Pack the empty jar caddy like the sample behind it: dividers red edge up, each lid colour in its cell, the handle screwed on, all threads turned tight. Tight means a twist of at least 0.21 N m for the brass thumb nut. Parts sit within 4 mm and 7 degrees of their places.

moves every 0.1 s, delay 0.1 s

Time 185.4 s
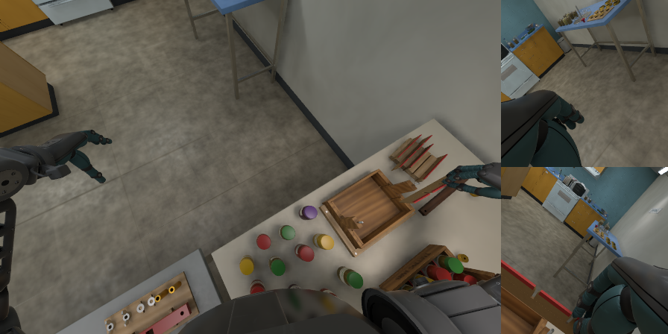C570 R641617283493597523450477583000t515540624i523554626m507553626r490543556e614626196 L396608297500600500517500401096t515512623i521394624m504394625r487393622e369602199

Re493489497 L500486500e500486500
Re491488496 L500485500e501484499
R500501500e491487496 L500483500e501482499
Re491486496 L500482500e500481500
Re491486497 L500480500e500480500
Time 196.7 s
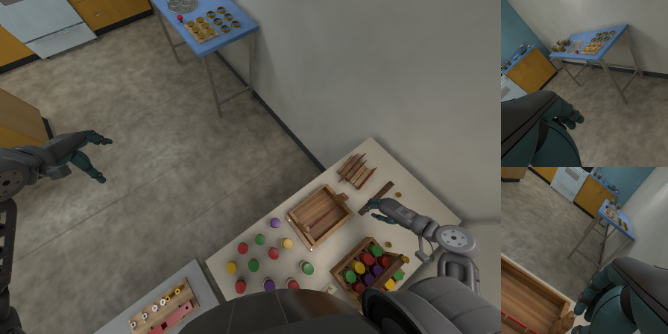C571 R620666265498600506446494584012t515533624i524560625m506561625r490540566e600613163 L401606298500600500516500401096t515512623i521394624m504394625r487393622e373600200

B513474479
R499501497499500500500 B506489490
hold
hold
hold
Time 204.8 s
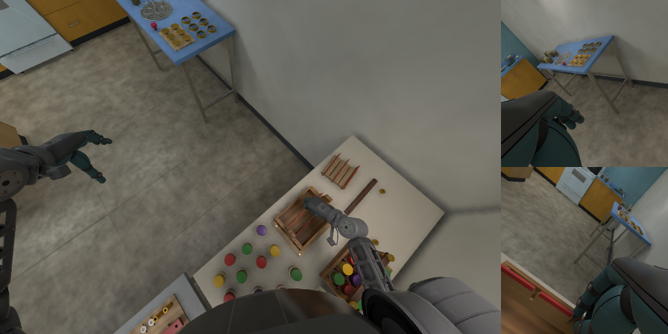C571 R568701270498600509434492575000t515540624i523553625m506554625r490542556e597623166 L399608290500600500519500402096t515512623i521394624m504394625r487393622e374602191

R500504497500501498500e507496500
R501504497499500498500e507497500
R500506498e503500501
R500509499500500499500e501502502
R500508500
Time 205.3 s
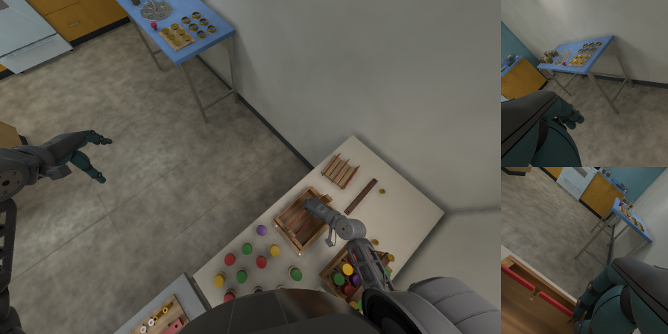C571 R568703269501600508435494576000t515540624i523553625m506554625r490542556e599622167 L399608290500600500519500402096t515512623i521394624m504394625r487393622e374602191

R500507500
R499505500
R498502499
R498501498
R498502498
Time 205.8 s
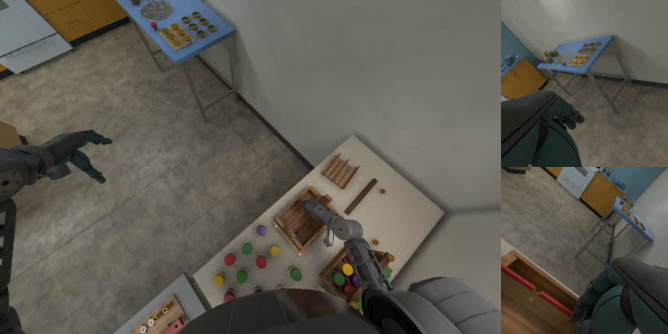C571 R568706268501600508435494576000t515540624i523553625m506554625r490542556e599623167 L399608290500600500519500402096t515512623i521394624m504394625r487393622e374602191

R499505499499500501500
R500508501t501510497m500494497r500501500
R501512502498500502500
R502515502498500503500
R502517501
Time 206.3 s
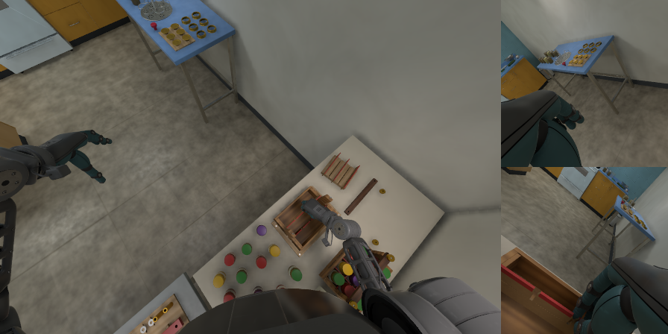C571 R568710268499600506435495576000t515540624i523553625m506553625r490543556e601624170 L399608290500600500519500402096t515512623i521394624m504394625r487393622e374602191

R501518500
R499515500
R499510500
R500505500
hold
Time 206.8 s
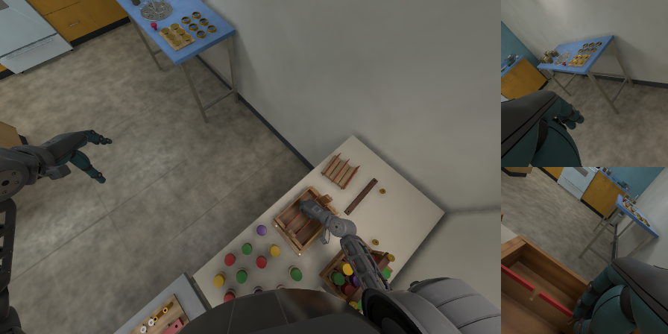C571 R568718268498600506435494576000t515540624i523553625m506553625r490543556e602626173 L399608290500600500519500402096t515512623i521394624m504394625r487393622e374602191

hold
hold
hold
hold
hold
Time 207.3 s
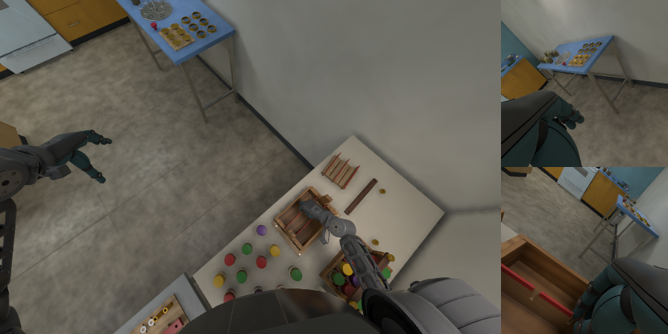C571 R568718268498600506435494576000t515540624i523553625m506553625r490543556e602626173 L399608290500600500519500402096t515512623i521394624m504394625r487393622e374602191

Rt501509497i499495499m500495498
Rt501504499i500498499m500498499
Rt500499500i500501500m500501500
Rt500497500i500503500m500503500
Rt500495500i500505500m500505500
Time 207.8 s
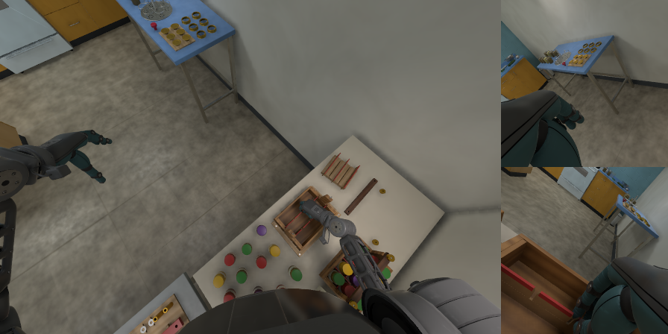C571 R568718268498600506435494576000t515539624i524554625m506554625r490543556e602626173 L399608290500600500519500402096t515512623i521394624m504394625r487393622e374602191

hold
Ri500504500m500503500r500499503
Rm500502500r500499505
R500499500t500499500r500499505
R500492500r500499505
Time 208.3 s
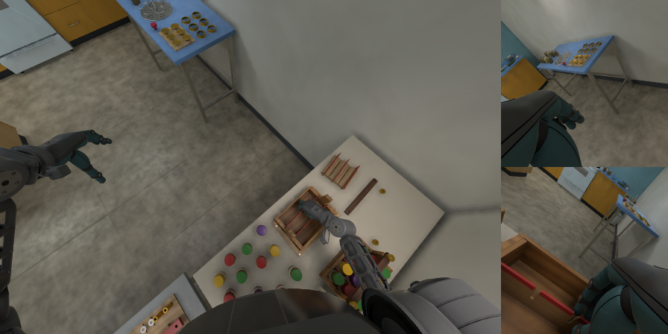C571 R568718268498600506435494576010t515534624i524560625m507559625r490542559e602626173 L399608290500600500519500402096t515512623i521394624m504394625r487393622e374602191

R500482500r500499505e497495493
R501470501r500499504e499492490
R503460502499499500500e504489489
R510455506499498500500e511489494
R518455511499498499500
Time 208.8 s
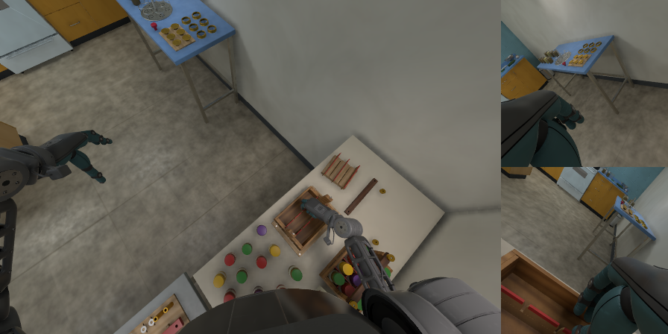C571 R569706269498600505435495575011t515534624i524560625m507560625r490541565e602623169 L399608290500600500519500402096t515512623i521394624m504394625r487393622e374602191

R526460516499497499500
R532467520499497500500
R538475524500497500500
R541482526500498500500e526496523
R543488527499498500500e522499526
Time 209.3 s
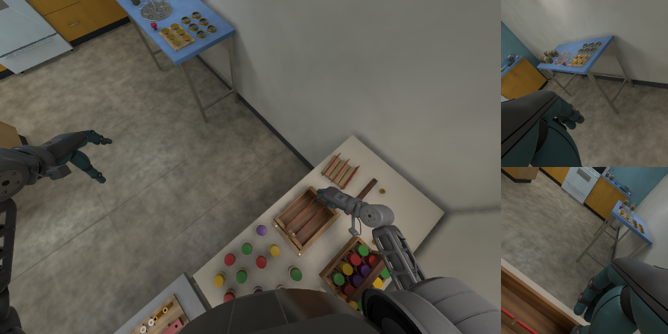C571 R583687278498600504431496572011t515534624i524560625m507560625r490541566e615618175 L399608290500600500519500402096t515512623i521394624m504394625r487393622e374602191

R543492528499498500500
R544496528500498499500
R544499528500498499500
R544501528499498500500
R544502528499498500500
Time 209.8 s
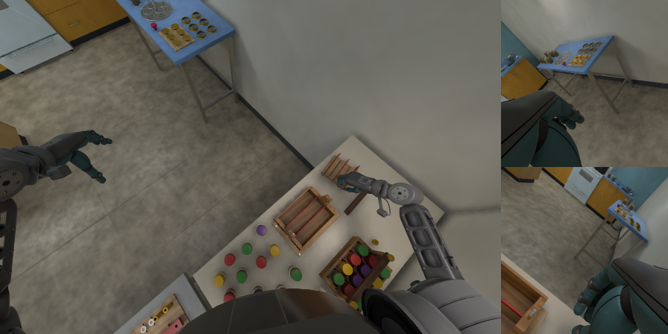C571 R608683295499600502428497569011t515534624i524560625m507560625r490541566e627618194 L399608290500600500519500402096t515512623i521394624m504394625r487393622e374602191

R544506527499498499500
R543510527500497499500
R540517526500497499500
R537524524499498499500
R529531519499498500500
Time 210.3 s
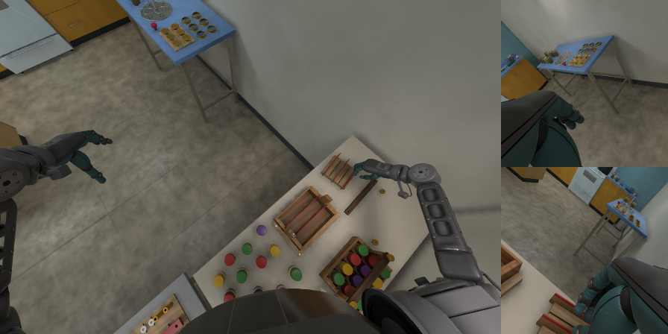C571 R629688308499600501425499566011t515534624i524560625m507560625r490541566e631618210 L399608290500600500519500402096t515512623i521394624m504394625r487393622e374602191

R520536514
R511533506500499499500
R504525502
R501514500
hold
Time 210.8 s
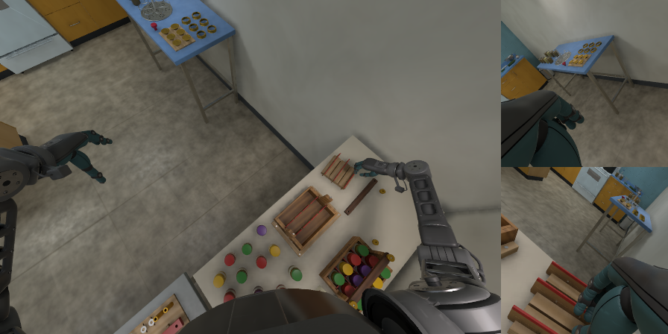C571 R639704315500600500423499564012t515534624i524560625m507560625r490541566e626623227 L399608290500600500519500402096t515512623i521394624m504394625r487393622e374602191

hold
hold
R500510500499500500500
R500520500
R498525500
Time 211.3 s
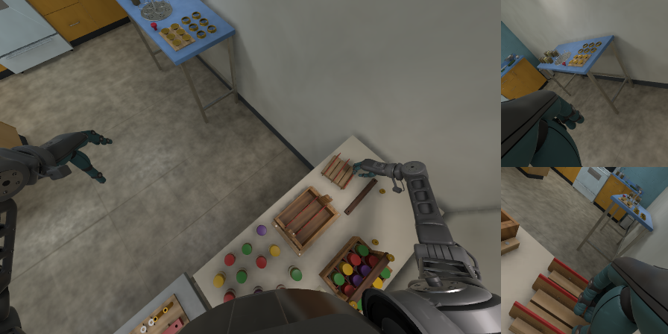C571 R639707314500600500423500564012t515534624i524560625m507560625r490541566e625624229 L399608290500600500519500402096t515512623i521394624m504394625r487393622e374602191

R499525499
R500522499
R500517500
R499510500
hold
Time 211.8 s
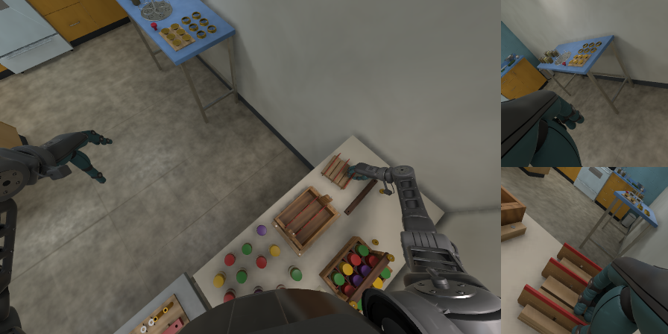C571 R639718314500600500423500564012t515534624i524560625m507560625r490541566e621626235 L399608290500600500519500402096t515512623i521394624m504394625r487393622e374602191

R501500500
hold
hold
Rt500504500i500495500m500496500
R500500500
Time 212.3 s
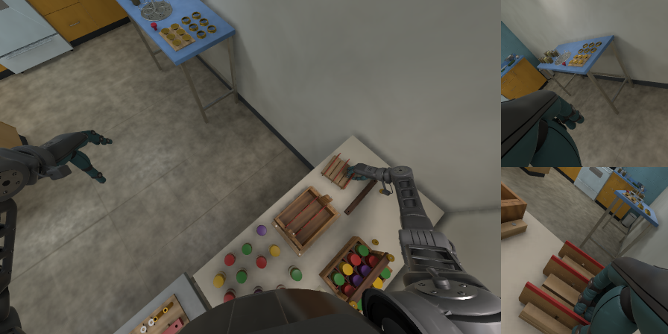C571 R639719314500600500423500564011t515534624i524560625m507560625r490541566e620626236 L399608290500600500519500402096t515512623i521394624m504394625r487393622e374602191

Rt500504500i500495500m500495500
Rt500504500i500495500m500495500
Rt500504500i500495500m500495500
Rt500501500i500497500m500498500
Rt501505498i499498499m499499499
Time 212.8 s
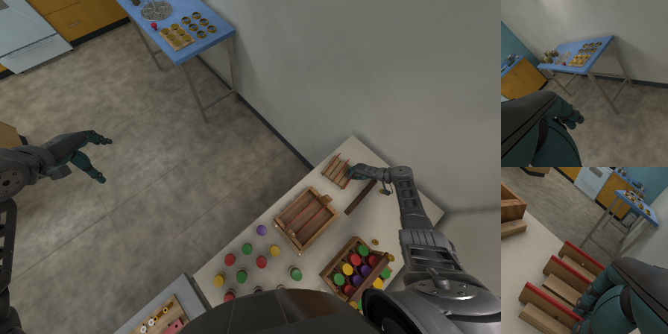C571 R639719314500600500423500564000t515538625i524553626m507553626r490541566e620626236 L399608290500600500519500402096t515512623i521394624m504394625r487393622e374602191

Rt501510496i499496498m499497498r500500497
R500499500t501513495i498495497m499496497
R500490500m500495497r500500497
R501479500500499500500i498493497m500494497r500500497
R501466499500496500500
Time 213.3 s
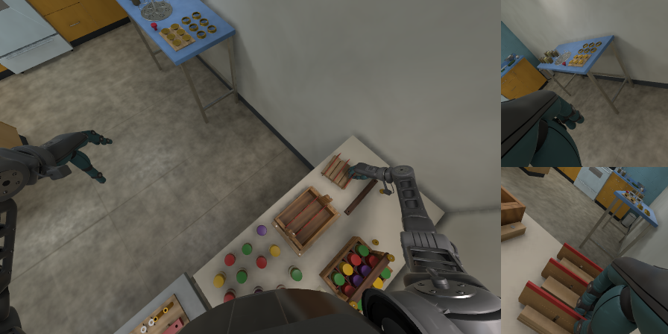C571 R639716314500600500423500564000t515540624i523553625m506554625r490541562e621626234 L399608290500600500519500402096t515512623i521394624m504394625r487393622e374602191

R498456498500492501500r500500497
R493450494500488501500
R487450490500485501500r500501497
R480455483500484502500e517482477
R474461479500484502500
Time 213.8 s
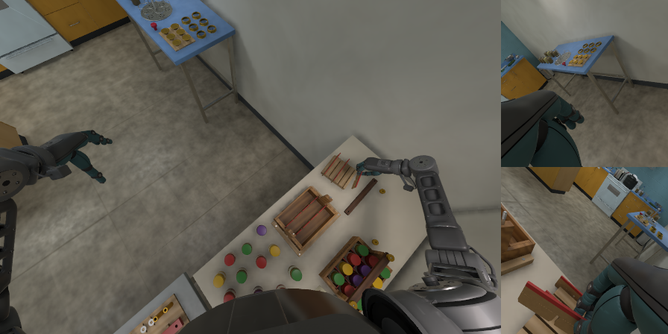C571 R635692311499600500412500548000t515540624i523553625m506553625r490541558e630619224 L399608290500600500519500402096t515512623i521394624m504394625r487393622e374602191

R469469476500483502500r500501498
R466477474500482502500
R463483472500482502500
R461487470500482502500
R458491468499483502500
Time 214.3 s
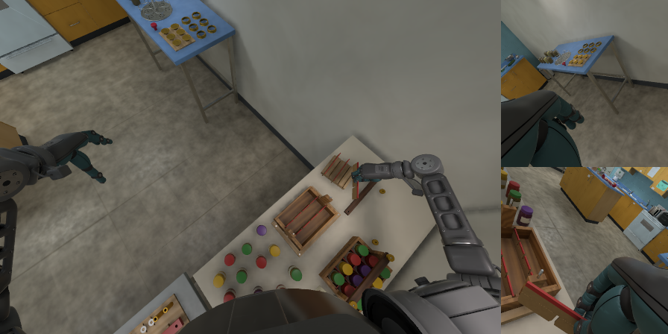C571 R617678297497600499402497518000t515540624i523553625m506553625r490543556e635614212 L399608290500600500519500402096t515512623i521394624m504394625r487393622e374602191

R458494468499484502500
R458497467500485502500
R458499468500486501500e499497484
R457502468500486501500e500496487
R457503468500485502500
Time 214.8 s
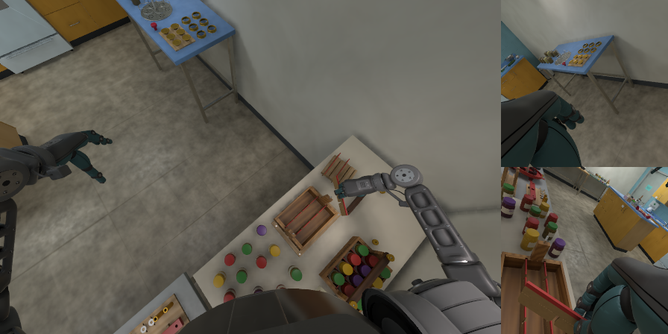C571 R594676279495600498401495489000t515540624i523553625m506553625r490543556e634612202 L399608290500600500519500402096t515512623i521394624m504394625r487393622e374602191

R457506468500484502500
R458509469500483502500
R461512471500483502500
R464516473499482502500
R466523475499483501500
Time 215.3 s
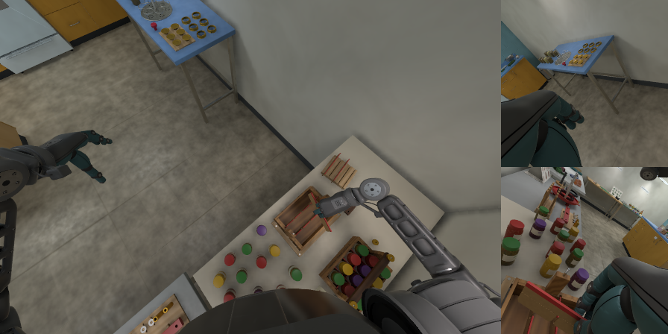C571 R573680262493600496409492460000t515540624i523553625m506553625r490543556e633612199 L399608290500600500519500402096t515512623i521394624m504394625r487393622e374602191

R469531478500485501500
R476537483500487502500
R484539489500488502500e484521509
R492532495500491501500
R497523498500494501500
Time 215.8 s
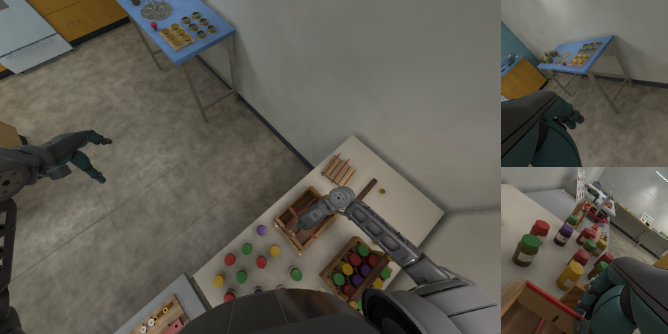C571 R560698252492599493423490438000t515540624i523553625m506553625r490543556e628620205 L399608290500600500519500402096t515512623i521394624m504394625r487393622e374602191

R501511500500497500500
R501503500
R500500500
hold
R500500500
R501502499501500499500
R502504498502500498500
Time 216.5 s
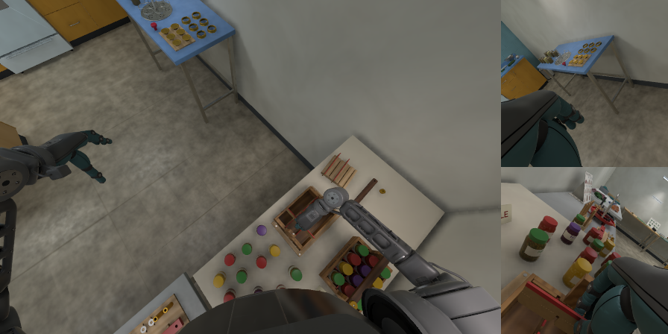C571 R560702252492599493425489435000t515540624i523553625m506553625r490543556e626623207 L399608290500600500519500402096t515512623i521394624m504394625r487393622e374602191

R502504498502500497500
R502504499501500497500
R501507500
R500509500
R500509500
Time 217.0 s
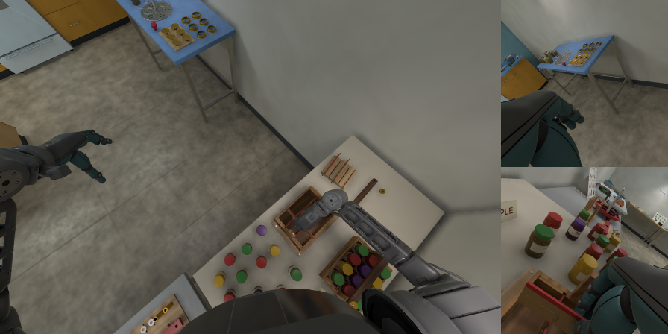C571 R561705251496600495425494434000t515540624i523553625m506553625r490543556e626623207 L399608290500600500519500402096t515512623i521394624m504394625r487393622e374602191

R500508500
R500508500
R500509500
R500511500
R500513500
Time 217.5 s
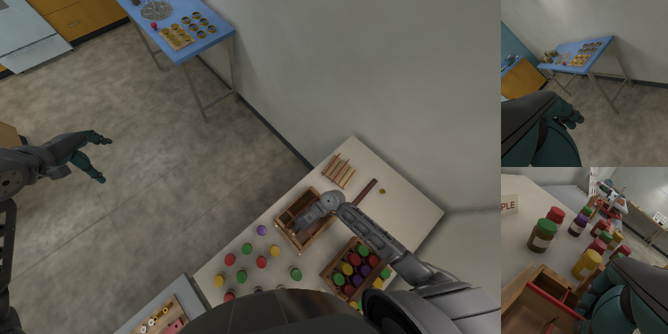C571 R561710251496600495425494434000t515540624i523553625m506553625r490543556e624625207 L399608290500600500519500402096t515512623i521394624m504394625r487393622e374602191

R500516500
R500518500
R500514500
R500509500
R500505500
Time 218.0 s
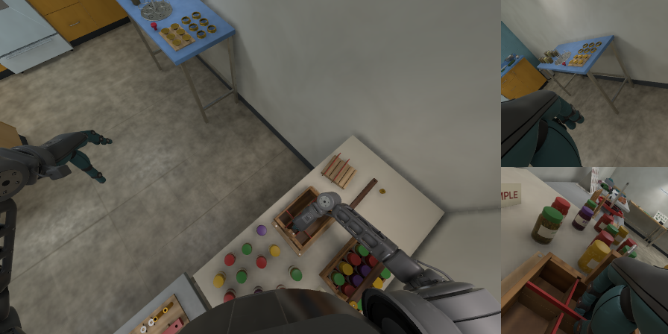C571 R561718251496600495425494434000t515540624i523553625m506553625r490543556e620628208 L399608290500600500519500402096t515512623i521394624m504394625r487393622e374602191

hold
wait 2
Rt500506498i500497499m500497499
Rt501500500i500499500m500499500
Rt500498500i500502500m500502500
Rt500496500i500504500m500504500
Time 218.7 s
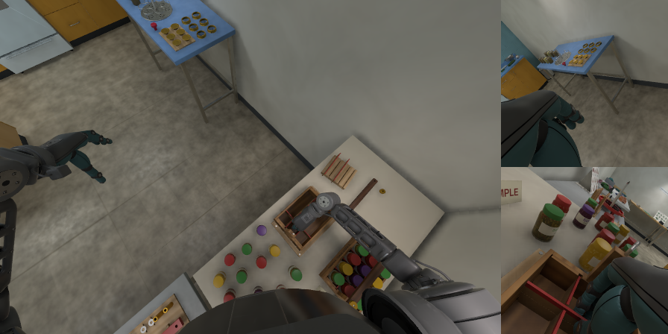C571 R561719251496600495425494434001t515538624i524554625m507554625r490543556e620628208 L399608290500600500519500402096t515512623i521394624m504394625r487393622e374602191

Rt500496500i500505500m500505500
Rt500497500i500505500m500504500r500500501
Rm500503500r500498505
Ri500502500r500497506
R500494500t500499500r500498506
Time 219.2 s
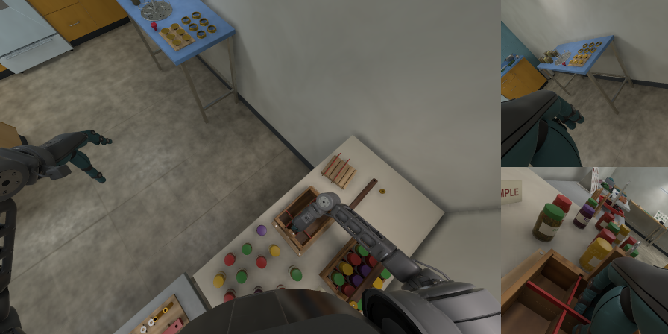C571 R561719251496600495425494434010t515534624i523560625m507560625r490540560e620628208 L399608290500600500519500402096t515512623i521394624m504394625r487393622e374602191

R500484500m500501500r500500505
R502471501500504500500r500500504e511489491
R504460503500509500500e515483486
R509454507500513499500e518479485
R516454516500516499500
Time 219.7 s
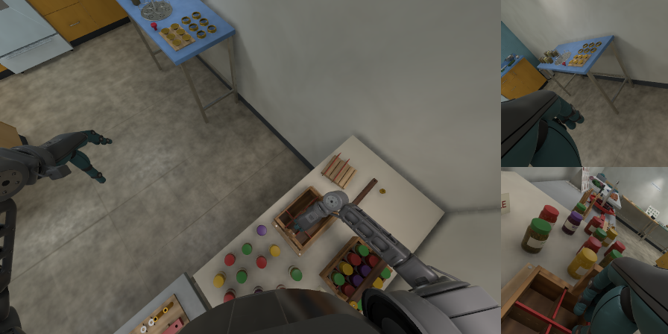C571 R562705252496600496419494441012t515534624i524560625m507561625r490540565e625624205 L399608290500600500519500402096t515512623i521394624m504394625r487393622e374602191

R522459523500517499500
R526468527500517500500
R529477530500518500500
R531483532500519499500
R533487535500519499500
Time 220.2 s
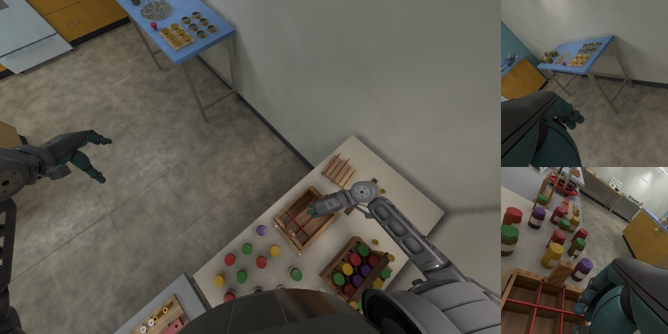C571 R576687268497600497404496473012t515534624i524560625m507561625r490540565e632614201 L399608290500600500519500402096t515512623i521394624m504394625r487393622e374602191

R535491538500518499500
R537494539500517499500
R538496539500516499500
R538498540501516499500
R537499540501516499500
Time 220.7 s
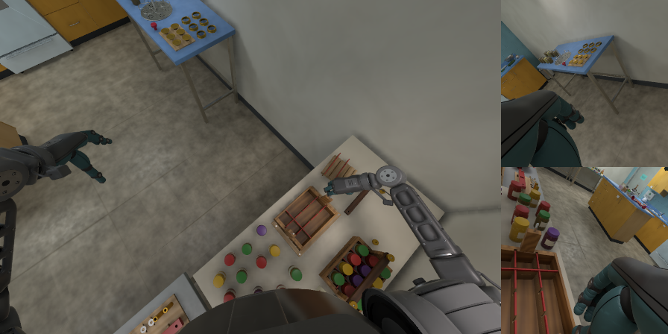C571 R594684287497600498400497501012t515534624i524560625m507561625r490540566e633615205 L399608290500600500519500402096t515512623i521394624m504394625r487393622e374602191

R537501540500515499500
R537503540500516499500
R536505539501517499500
R534508536501518499500
R532513534500518499500
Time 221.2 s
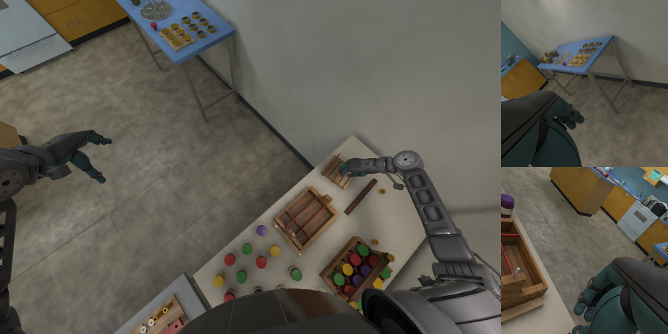C571 R613685308498600499405498531012t515534624i524560625m507561625r490540566e632618217 L399608290500600500519500402096t515512623i521394624m504394625r487393622e374602191

R530520532500518499500
R525527528500517499500
R519535521501515499500
R512536513501513499500
R505530506500509499500
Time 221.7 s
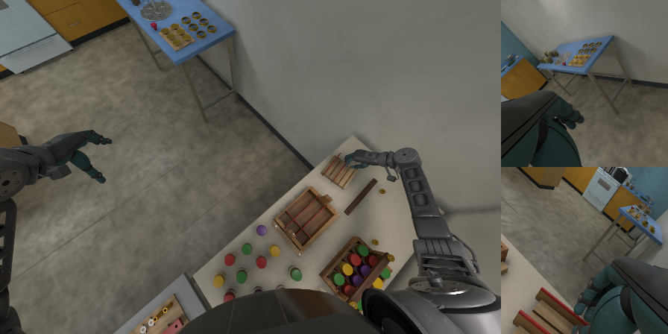C571 R626699323499600500419499559012t515534624i524560625m507561625r490540566e626622230 L399608290500600500519500402096t515512623i521394624m504394625r487393622e374602191

R501519502500505499500
hold
hold
hold
R499509500
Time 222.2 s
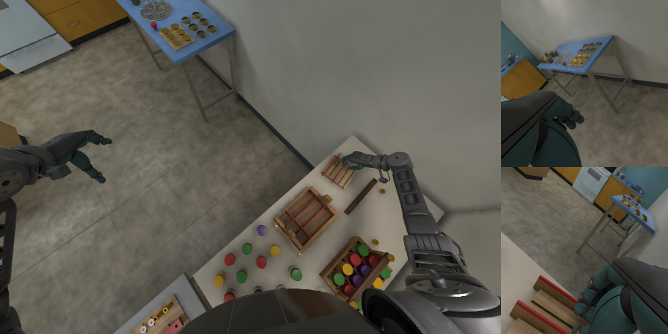C571 R627705324500600500423500564012t515534624i524560625m507561625r490540566e623625233 L399608290500600500519500402096t515512623i521394624m504394625r487393622e374602191

R499519501
R498524501
R498523501500500499500
R499521500
R499517500
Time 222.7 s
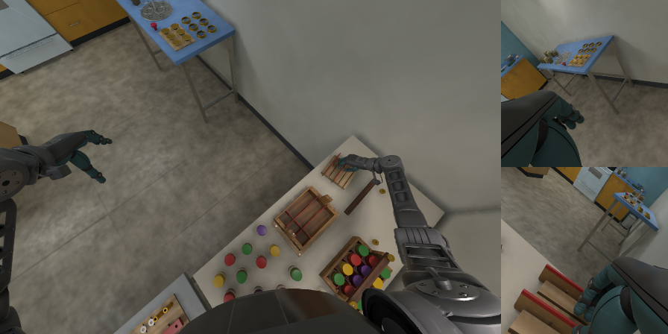C571 R627715324500600500423500564012t515534624i524560625m507561625r490540566e619627237 L399608290500600500519500402096t515512623i521394624m504394625r487393622e374602191

R500510501
hold
hold
hold
Rt500503500i500495500m500496500
hold
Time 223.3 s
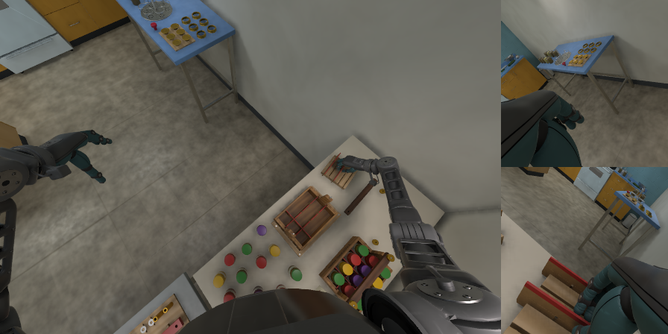C571 R627718325501600500423501564012t515534624i524560625m507561625r490540566e616628240 L399608290500600500519500402096t515512623i521394624m504394625r487393622e374602191

Rt500503501i500495500m500496501
Rt500503501i500495500m500495501
Rt500504500i500495500m500495500
Rt500506500m500495500
Rt500504499i499498499m500498499
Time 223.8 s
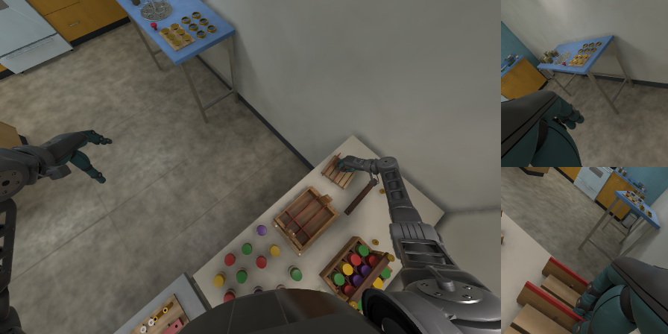C571 R627718325501600500423501564001t515537625i524553626m507553626r490540566e616628240 L399608290500600500519500402096t515512623i521394624m504394625r487393622e374602191

Rt501509497i499496498m499497498r500501499
Rt501513494i498494497m499495496r500500497
Rt501513495m499494496
R499498500t501513495i498492497m500493497r500500497
R500490500r500500497
